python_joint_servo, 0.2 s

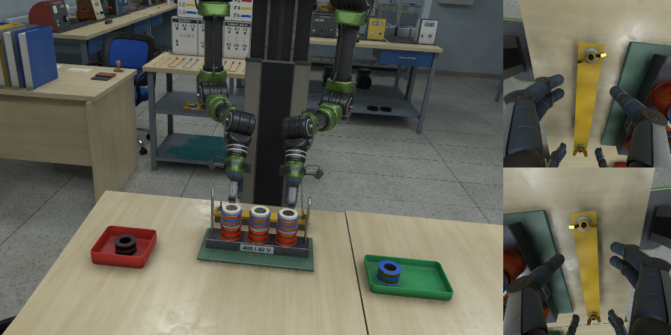R joints -23 -6 105 -16 -63 -154, 458 -89 832, -3 0 -100, -100 0 3, 68, tips 0 -43 145, 12 42 147, -12 41 147. L joints -24 -6 104 -16 -63 -153, 459 80 831, -3 0 -100, 100 0 -3, 68, tips 0 43 146, 12 -42 147, -12 -42 147. Torso joints 681. Base. Camera 1636 35 1491, -91 -6 -42, -9 99 5
right.servo_j([-0.402, -0.113, 1.828, -0.284, -1.101, -2.688])
right.gripper.move(0.068)
right.move_thumb(0.000, -0.043, 0.145)
right.move_index(0.012, 0.042, 0.147)
right.move_middle(-0.012, 0.041, 0.147)
left.servo_j([-0.421, -0.105, 1.816, -0.287, -1.097, -2.673])
left.gripper.move(0.068)
left.move_thumb(0.000, 0.043, 0.146)
left.move_index(0.012, -0.042, 0.147)
left.move_middle(-0.012, -0.042, 0.147)
torso.move(0.681)
base.move(0.000, 0.000, 0.000)

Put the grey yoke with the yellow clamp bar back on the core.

right.servo_j([-0.403, -0.118, 1.789, -0.291, -1.059, -2.673])
right.gripper.move(0.059)
right.move_thumb(0.000, -0.038, 0.145)
right.move_index(0.012, 0.037, 0.147)
right.move_middle(-0.012, 0.036, 0.147)
left.servo_j([-0.423, -0.109, 1.778, -0.295, -1.057, -2.657])
left.gripper.move(0.059)
left.move_thumb(0.000, 0.038, 0.146)
left.move_index(0.012, -0.037, 0.147)
left.move_middle(-0.012, -0.037, 0.147)
